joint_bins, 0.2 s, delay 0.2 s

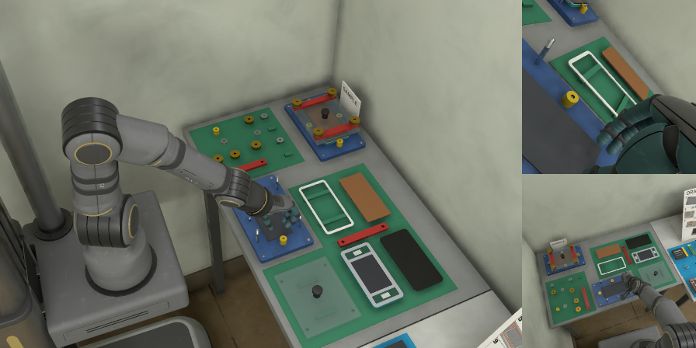R joints 115 8 106 144 27 3 -41, 405 -21 849, 0 0 -100, 100 7 0, 24, tips 13 21 105, 18 58 106, 4 58 106. Torso joints 475. Base. Camera 89 -765 1923, 23 62 -75, 94 -35 0

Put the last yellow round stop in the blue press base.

150 124 163 130 120 124 146 97 128 129 127 128 128 128 128 128 128 132 128 128 128
